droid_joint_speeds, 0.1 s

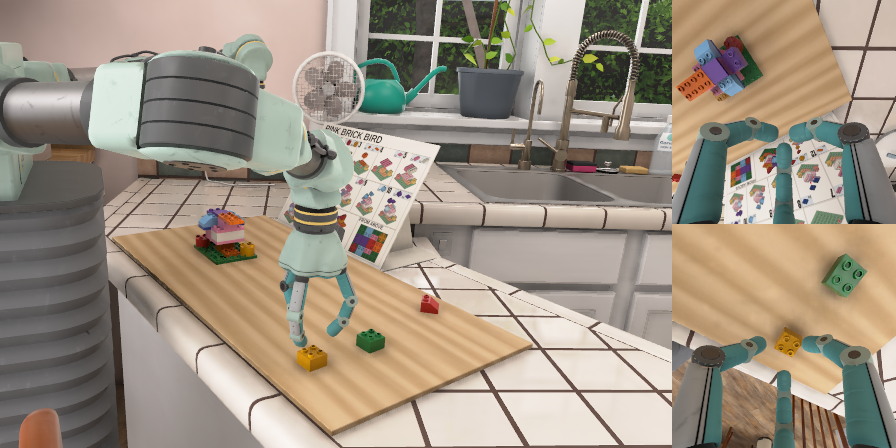R joints 101 52 -116 106 -112 85 -79, 474 -295 66, -1 0 -100, 29 -96 -1, 47, tips 0 -31 146, 28 16 146, -27 16 147. L joints 91 47 -78 86 -136 129 95, 546 312 194, 0 0 -100, -20 98 0, 15, tips 0 15 132, 13 -8 133, -14 -8 133. Torso joints 352. Base. Camera 203 -989 442, 38 88 -28, 92 -39 5

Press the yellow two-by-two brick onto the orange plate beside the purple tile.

[0.00, 0.01, 0.00, 0.00, 0.00, 0.00, -0.01, 0.67, 0.000, 0.000, 0.000, 0.000, 0.000, 0.000, 0.000, 0.000, 0.000, 0.00, 0.00, 0.00, 0.01, 0.00, 0.00, 0.00, 0.90, 0.000, 0.000, 0.000, 0.000, 0.000, 0.000, 0.000, 0.000, 0.000, 0.000, 0.000, 0.000, 0.00]
